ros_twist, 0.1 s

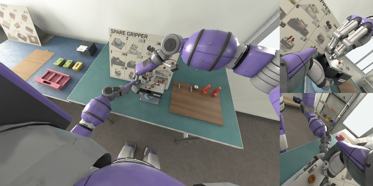R 379 76 991, 0 0 -100, -33 94 -1, 27, tips 16 26 124, 23 67 126, 6 68 125, -10 40 66. L 379 46 920, -3 -98 -19, -100 4 -1, 50, tips 16 -14 124, 21 -79 126, 4 -79 125, -12 -79 122. Base. Head 15 61. Camera 85 16 1402, 47 13 -87, 26 -97 0

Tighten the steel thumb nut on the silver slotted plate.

right_twist: {linear: {x: 0.003, y: 0.001, z: 0.002}, angular: {x: -0.01, y: -0.03, z: 1.94}}
right_gripper: {position: 0.027}
right_thumb: {thumb_x: 0.000, thumb_y: 0.000, thumb_z: 0.000}
right_index: {index_x: 0.000, index_y: 0.000, index_z: 0.000}
right_middle: {middle_x: 0.000, middle_y: 0.000, middle_z: 0.000}
right_ring: {ring_x: 0.000, ring_y: 0.000, ring_z: 0.000}
left_twist: {linear: {x: 0.000, y: 0.000, z: 0.000}, angular: {x: 0.00, y: 0.00, z: 0.00}}
left_gripper: {position: 0.035}
left_thumb: {thumb_x: 0.000, thumb_y: 0.000, thumb_z: 0.000}
left_index: {index_x: 0.000, index_y: 0.000, index_z: 0.000}
left_middle: {middle_x: 0.000, middle_y: 0.000, middle_z: 0.000}
left_ring: {ring_x: 0.000, ring_y: 0.000, ring_z: 0.000}
cmd_vel: {linear: {x: 0.000, y: 0.000}, angular: {z: 0.00}}
head: {pan: 0.00, tilt: 0.00}
